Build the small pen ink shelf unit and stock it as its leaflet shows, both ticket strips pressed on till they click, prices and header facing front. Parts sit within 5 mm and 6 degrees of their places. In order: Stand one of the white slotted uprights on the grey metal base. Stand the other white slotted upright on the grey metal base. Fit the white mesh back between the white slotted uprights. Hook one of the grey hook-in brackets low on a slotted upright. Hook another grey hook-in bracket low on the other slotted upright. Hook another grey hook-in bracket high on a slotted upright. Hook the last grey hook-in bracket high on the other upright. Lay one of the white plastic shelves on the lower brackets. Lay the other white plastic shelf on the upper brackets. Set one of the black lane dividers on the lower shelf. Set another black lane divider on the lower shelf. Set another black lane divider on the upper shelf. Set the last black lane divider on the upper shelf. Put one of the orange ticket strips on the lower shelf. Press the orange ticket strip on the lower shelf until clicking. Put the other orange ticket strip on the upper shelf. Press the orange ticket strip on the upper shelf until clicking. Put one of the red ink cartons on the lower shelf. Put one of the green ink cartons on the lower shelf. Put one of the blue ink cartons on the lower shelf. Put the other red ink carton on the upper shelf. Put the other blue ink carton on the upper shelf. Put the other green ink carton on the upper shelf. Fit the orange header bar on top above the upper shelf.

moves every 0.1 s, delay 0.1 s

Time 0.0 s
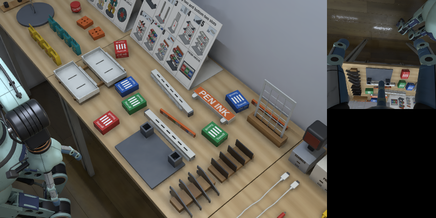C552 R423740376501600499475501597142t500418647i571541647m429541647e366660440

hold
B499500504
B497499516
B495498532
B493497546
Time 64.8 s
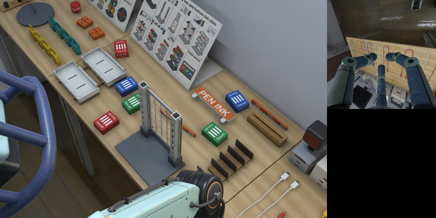C552 R534726307531588463494540591024t500480646i517509646m482510647e457637275

B499488500
B500491500
B501494500
B500496500
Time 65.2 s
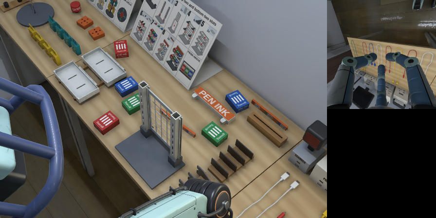C552 R538726302531588463494540591024t500480646i517509646m482510647e460637271

hold
hold
hold
hold
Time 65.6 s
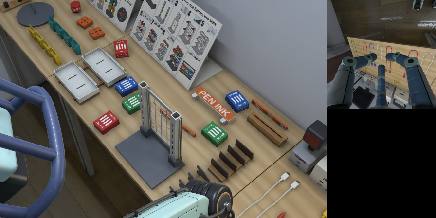C552 R538726301531588463494540591024t500480646i517509646m482510647e460637270

hold
hold
hold
R501504507502500503500i499500500m501499500
R502508515504500506500t500505498i494497497m507496497
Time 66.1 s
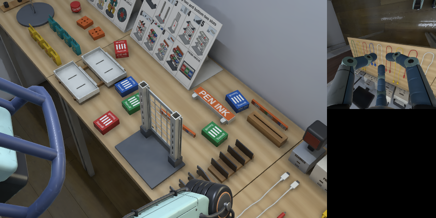C552 R538726301531588463494540591024t500480646i517509646m482510647e460637270

R504514525506500509500t500500501i499500500m501500500
R505519534509500512500t500506498i493496497m507496497
R505525542511500515500t500498501i502501501m498501501
R506530548514500517500t500500501i502501501m498501501
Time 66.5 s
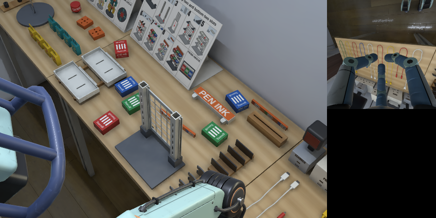C552 R539732312519594471490531594017t500482646i514508645m486508646e468638278

R505534551516500518500t500498501i504502502
R503535549517500518500
R502539548518501518500
R501542546519501517500
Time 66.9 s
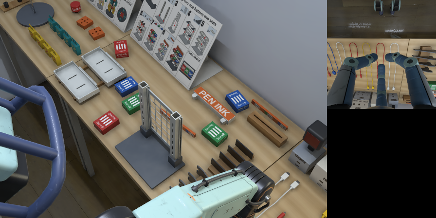C552 R540747334492599492484507599020t500482646i516509646m484509646e486643292

R503543545521502516500
R504543544523503516500
R504543544524503514500
R503542544524502512500
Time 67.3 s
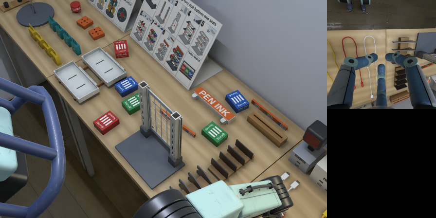C552 R540763353471594516488480597020t500482646i516509646m484509646e505654303

R501538541523503509500
R499533536519503505500
R495528529514503503500
R493524522510502502500
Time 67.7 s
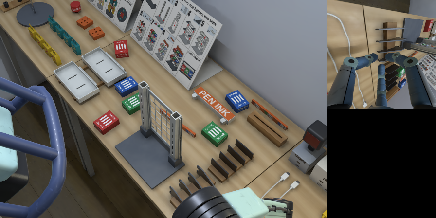C552 R540782374456576548497446584020t500482646i516509646m484509646e520669312

R493518516
R494513510502501500500
R496506505
hold
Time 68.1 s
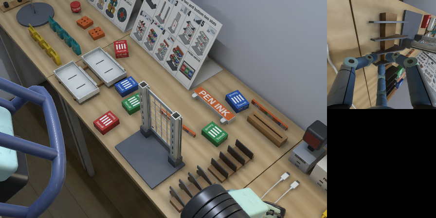C552 R537790382456571555500439579020t500482646i516509646m484509646e523676317

R500500500
hold
R499501500
R496504503
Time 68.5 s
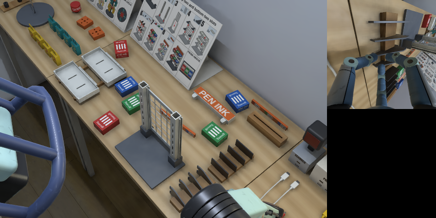C552 R537790382456571555500438579020t500482646i516509646m484509646e523676317

R493509507501500500500
R490513510
R490514512
R491513510
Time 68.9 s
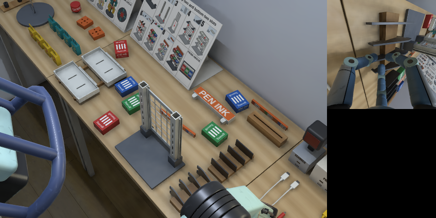C552 R534794385456570556500438578020t500482646i516509646m484509646e523679319

R494509507
R497504504
hold
hold
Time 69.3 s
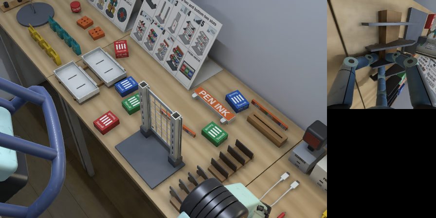C552 R531798388456570556500438578020t500482646i516509646m484509646e523681323

Rt500504500i496498500m504498500
hold
Rt500504500i496498500m504498500
Rt500505500i496498500m504498500
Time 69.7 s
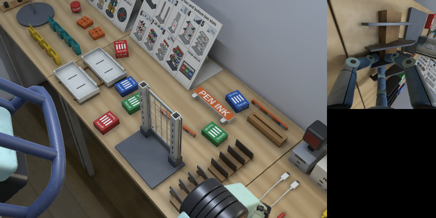C552 R531798388456570556500438578014t500485646i514508647m487507647e523681323

Ri500501500m504498500
R500501500t500504500i500500499m501500500
Rt500505500i501500499m500500499
hold
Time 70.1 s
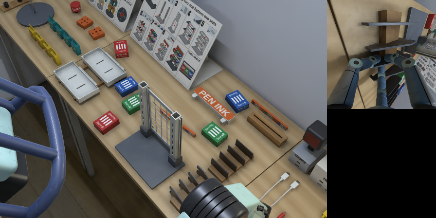C552 R531798388456570556500438578010t500489646i513508647m489507647e523681322

Rt500505500
Rt500503498i495497498m507496497
Rt500509494i485491492m516490491
Rt500515490i477487485m524486484
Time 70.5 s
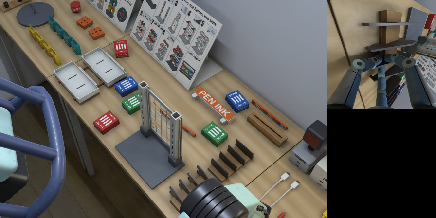C552 R531798388456570556500438578007t500494646i513508646m489507646e523681323

Rt500516489i478486484m524486482
Rt500510493i488493492m518489488
Rt500510494i489494493
hold
Rt500513492i487493490m520488486
R500499499t500509495i491495494m515491491
R500493499t500506497i494497497m512493493
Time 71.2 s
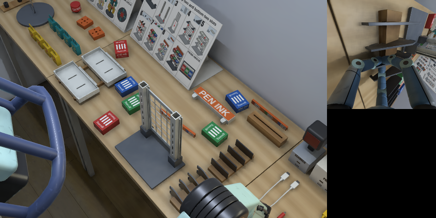C552 R531798388456570556500438578000t500494645i507503643m490506646e523681323

R500485500t500504498i496498498m510494495
R500477500t500502499i500501500m506496497
R500473500t500501500i501502501m504497498
R500472500t500499500i502502501m504498498
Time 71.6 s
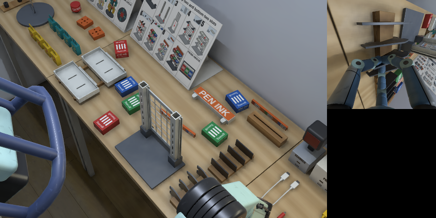C552 R531794388456570556500438578001t500494645i507503644m490506646e521677321

R500472500
R500472500m503498498
R500472501i500501500m502498499
R500472501m501499499
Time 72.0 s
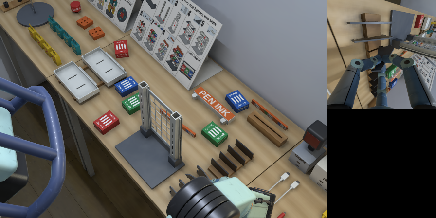C552 R531780388456570556500438578005t500492646i510505645m490507646e516669317

R501475500
R501480500i500501500
R500486500t500500501
R500493500i502501501
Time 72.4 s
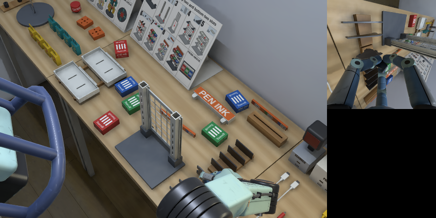C552 R532769388456570556500438578006t500492646i511506645m489507646e512664313

hold
R500500500m501499500
Rt500501499
R499500501499499499500t500504498i497499499m503498499
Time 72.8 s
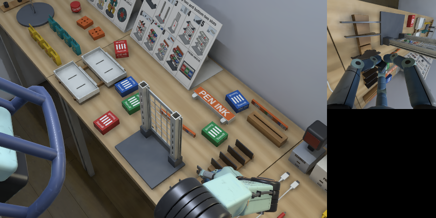C552 R532767388456570556500438578007t500491647i512507646m490507646e511663313

R495498503497497497500t500512493i487493493m514492492
R489495506493494494500t500520488i477487484m524486483
R481493509488490489500t500524483i472484477m530482474
R476491512485488484500i475486479m530481473
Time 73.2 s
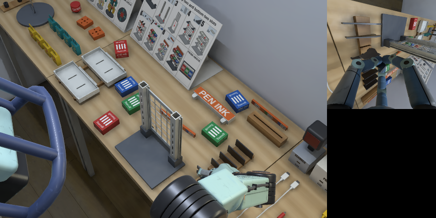C552 R530766389456574552495441580002t500494645i509505644m491506646e508661314

R474491514484487479500t500524482i474485477m531479470
R474492514485488476500t500526480i471484473m534478466
R473494514488488474500t500527479i470483472m535477464
R471496514490488474500
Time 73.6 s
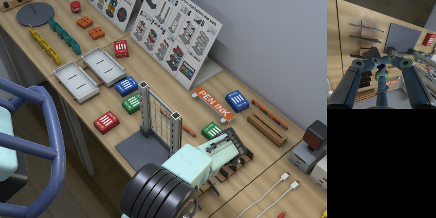C552 R520763393472592527467464588000t500496644i507504643m492507645e495656318

R467499513492488475500m534476464
R465501511495487475500
R465499510497486475500
R467497509498486476500
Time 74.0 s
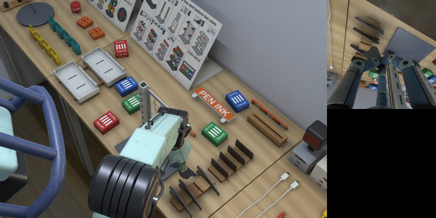C552 R505762399510599512441496581000t500496644i507503643m492507645e481653321

R468504509498485476500
R467513509498484477500
R466521509499483480500
R468525509499482483500
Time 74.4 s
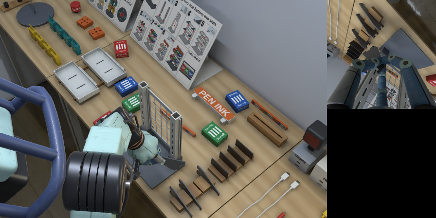C552 R491764403542590515428522565000t500496644i507503643m492507645e468654326

R475525510499484487500i470485472m533475463
R484521511500487492500
R495514511500491495500
R503508509500495498500
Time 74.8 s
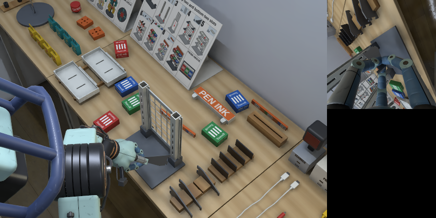C552 R480774408554580526420538547000t500496644i506504643m492506645e460661334

R505503505
hold
hold
Ri471485473m533474462
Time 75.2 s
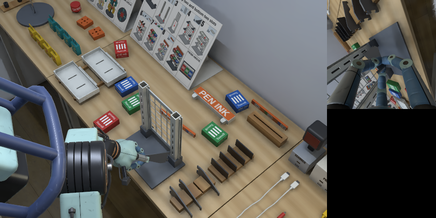C552 R481776411554579528419540544000t500496644i506504643m492506645e460663336

R500500501501500499500
R499500501503500496500
R498501501505501493500
R497501500506502492500
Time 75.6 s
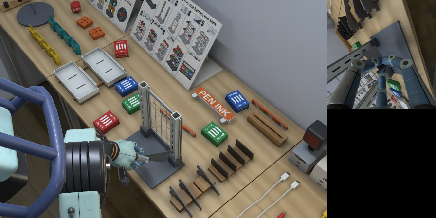C552 R481776411557576531421541545000t500496644i506504643m492506645e459663337

R497501500507502491500
R497501501507501491500
R497502501507501491500t499527479i471485474
R497502501506501491500
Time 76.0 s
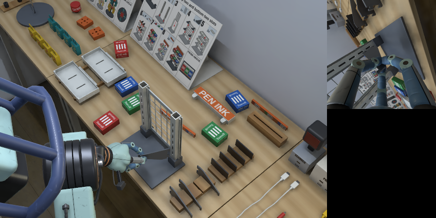C552 R480777412567565536428546551000t500496644i506504643m492506645e455666339

R498501501505501493500
R499501500504501496500t499527479i471485475m534474461
hold
hold
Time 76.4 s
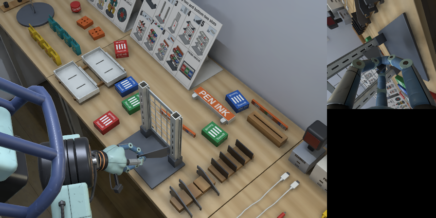C552 R479777412573556539433548556000t500496644i506504643m492506645e451670342

hold
R503500499
R506500498
R507500499501500501500t499527479i472486476m534473460
R506499501
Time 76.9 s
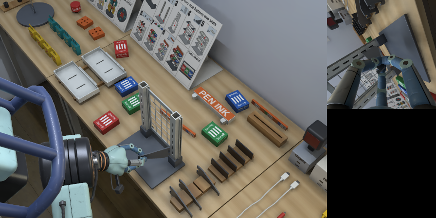C552 R480777411573556539433548556000t500496644i506504643m492506645e452669342

R504499502
R503500502
R501500502
R500500502
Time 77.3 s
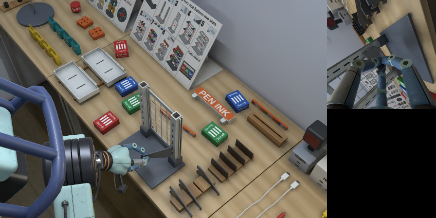C552 R482777412572556540432547556000t500496644i506504643m492506645e453669342

R500500501500499500500
R502500499500497500500t499527479i473486477m534473459
R505500495500493500500t499527479
R507500491500488500500t499527479m534473460
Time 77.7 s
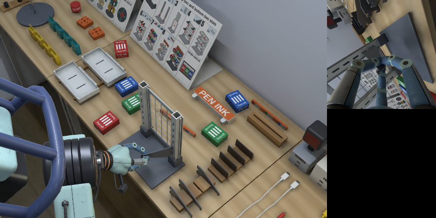C552 R482777412572556541431547555000t500496644i506504643m492506645e454669342

R509500489500486500500t499526479m533473461
R510501488500485500500t499526479
R511502489500485500500t499526480
R511502491500486500500t499526480
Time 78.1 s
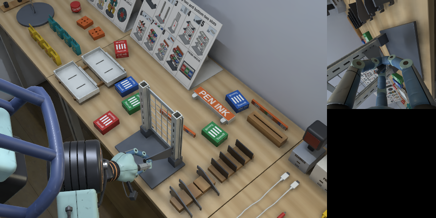C552 R485777408562556555422547540000t500496644i506504643m492506645e459664337

R508501496500492500500t499526480i473486478
Rt499526480
Rt499526480
Rt499526480
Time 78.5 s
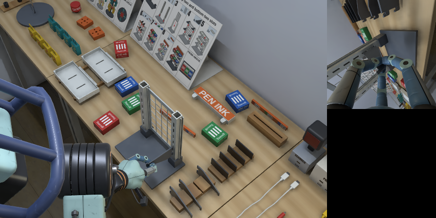C552 R487777405555556562417548530000t500496644i506504643m492506645e463661335

R503501502t498526480
R499501502501503500500t498526480
R494501503500506500500t498526480i474487478
R490501504500508500500t498526480m533472460
